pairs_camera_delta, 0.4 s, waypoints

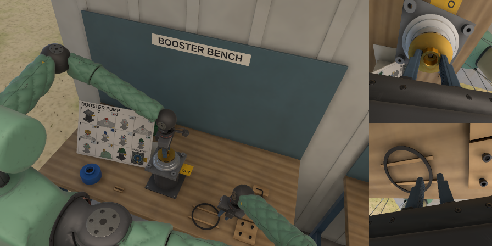R 176 418 1288, -28 62 73, 90 44 -4, 24. L -84 134 1324, -4 71 70, -24 67 -70, 35. Base. Camera 1997, 4 -71 -70

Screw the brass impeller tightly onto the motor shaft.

R: position x=+0 y=+0 z=+0 | L: position x=+1 y=+0 z=+0 rotation rx=-2.1 ry=+36.5 rz=+35.7 grip=-35 | base forward=+0 left=+0 turn_left=+0.0
